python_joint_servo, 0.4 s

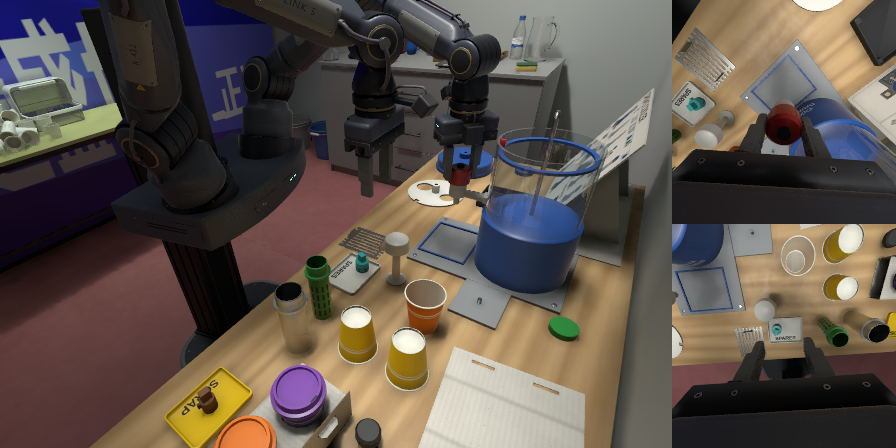R joints -2 30 17 97 -31 64 48, 466 -143 248, 0 0 -100, -25 -97 0, 50. L joints -14 58 8 63 -28 69 -31, 590 48 191, 0 0 -100, 89 46 0, 43. Torso joints 501. Base. Camera 632 -691 543, -35 76 -55, 93 37 -7
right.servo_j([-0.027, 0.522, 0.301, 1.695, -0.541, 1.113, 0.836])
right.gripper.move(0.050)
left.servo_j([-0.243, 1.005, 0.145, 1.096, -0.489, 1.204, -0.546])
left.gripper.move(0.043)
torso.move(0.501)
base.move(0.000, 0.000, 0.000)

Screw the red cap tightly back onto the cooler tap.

left.servo_j([-0.169, 1.015, 0.300, 1.108, -0.635, 1.233, -1.343])
left.gripper.move(0.034)
